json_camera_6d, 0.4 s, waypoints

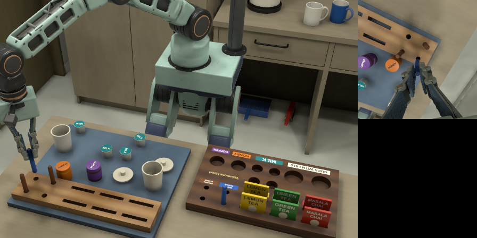R -399 86 1230, 1 80 61, -92 24 -31, 11. Base. Camera 965, 0 -79 -61
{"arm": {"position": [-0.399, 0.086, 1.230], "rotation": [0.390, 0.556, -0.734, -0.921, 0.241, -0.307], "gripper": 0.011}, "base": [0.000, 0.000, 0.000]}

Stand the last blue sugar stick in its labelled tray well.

{"arm": {"position": [-0.335, 0.048, 1.194], "rotation": [0.390, 0.556, -0.734, -0.921, 0.243, -0.306], "gripper": 0.008}, "base": [0.000, 0.000, 0.000]}
